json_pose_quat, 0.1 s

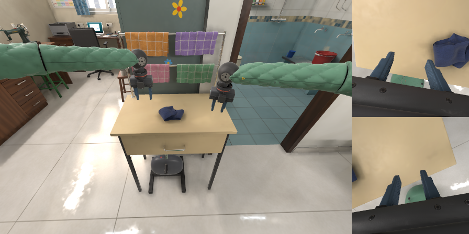R 763 -220 911, 10 2 -100, -22 -97 -4, 39. L 839 178 937, 0 0 -100, 4 -100 0, 62. Base. Head 0 39. Camera 150 -1 1362, 77 0 -64, 0 -100 0
{"right": {"position": [0.763, -0.220, 0.911], "rotation": [0.016, -0.992, 0.113, -0.047], "gripper": 0.039}, "left": {"position": [0.839, 0.178, 0.937], "rotation": [0.002, -1.000, -0.019, 0.000], "gripper": 0.062}, "base": [0.000, 0.000, 0.000], "head": [0.002, 0.680]}

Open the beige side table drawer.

{"right": {"position": [0.737, -0.202, 0.908], "rotation": [0.025, -0.981, 0.179, -0.075], "gripper": 0.036}, "left": {"position": [0.839, 0.171, 0.936], "rotation": [0.002, -0.998, 0.059, 0.001], "gripper": 0.066}}
